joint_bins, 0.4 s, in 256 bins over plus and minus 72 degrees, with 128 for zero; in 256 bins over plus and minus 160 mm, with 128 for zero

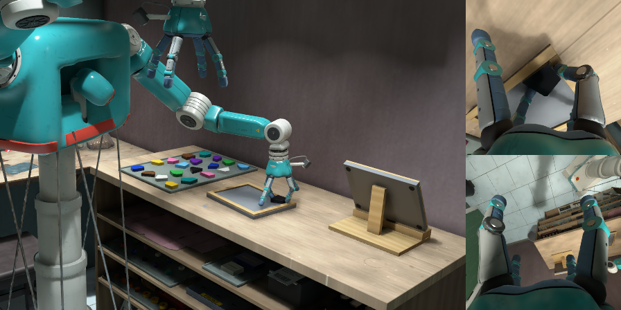R joints 108 59 -81 69 -69 105 125, 523 -294 504, 0 0 -100, 0 100 0, 126, tips 0 -73 123, 72 0 123, 0 72 123, -72 0 123. L joints 31 33 -15 64 -143 84 -16, 520 418 31, 9 1 -100, 92 -38 8, 44, tips 0 30 123, 89 0 115, 0 -27 123, -89 0 115. Torso joints 579. Base. Camera 984 -1274 676, -33 90 -28, 93 36 5

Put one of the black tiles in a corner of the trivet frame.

128 128 128 128 128 128 128 255 128 128 128 128 128 128 128 128 128 128 128 128 128 128 128 129 128 129 128 97 128 135 129 128 128 128 128 120 130 128 128 128 128 128 128 128
